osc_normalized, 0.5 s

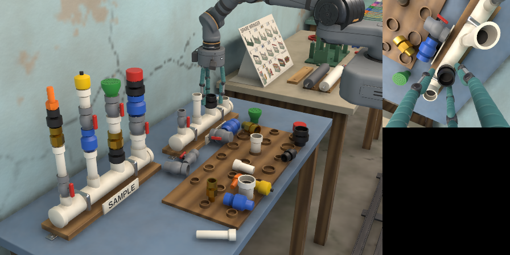R 676 -126 886, -1 0 -100, 26 97 0, 62. Base. Camera -55 1245 1504, 46 -78 -43, -86 -51 0

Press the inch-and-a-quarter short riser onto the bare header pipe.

[-0.249, 0.283, 0.276, -0.006, 0.013, -0.139, 0.03, 0.000, 0.000, 0.000]
